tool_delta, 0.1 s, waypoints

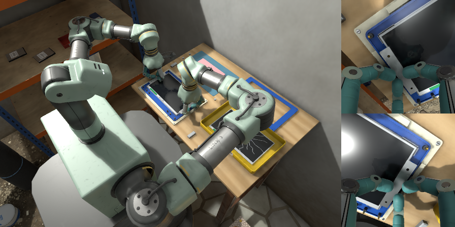R 20 807 598, -2 100 5, 61 5 -79, 16, tips 0 -17 132, 13 8 131, -13 9 132. L -127 808 788, 3 100 -4, 60 -5 -80, 11, tips 0 16 133, 10 -7 131, -10 -7 131. Base. Camera 1644, -6 82 58, 100 8 0

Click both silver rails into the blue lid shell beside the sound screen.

R500501501500500500485t500504498i498498498m503497498 L500500501500500500490t500495497i496504497m504504497 B501500500
